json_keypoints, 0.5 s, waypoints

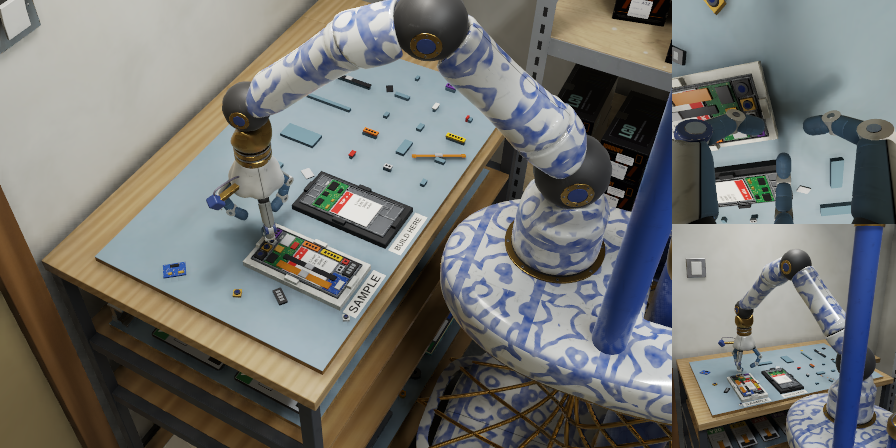R 534 122 45, 1 0 -100, 68 -74 0, 47, tips 0 -31 132, 27 15 133, -28 16 133. Base. Camera -15 966 1120, 29 -61 -74, -91 -40 -3
{"arm": {"points": [533.3, 121.0, 165.0, 511.6, 146.1, 44.9, 556.8, 96.9, 45.0], "thumb": [0.0, -31.5, 132.4], "index": [26.9, 15.5, 132.9], "middle": [-27.6, 15.6, 132.9]}, "base": [0.0, 0.0, 0.000]}

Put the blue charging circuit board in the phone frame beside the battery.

{"arm": {"points": [563.4, 162.2, 165.3, 530.5, 160.4, 45.2, 596.7, 165.7, 45.4], "thumb": [0.0, -31.8, 133.0], "index": [27.4, 16.1, 132.6], "middle": [-27.8, 16.2, 132.9]}, "base": [0.0, 0.1, 0.000]}
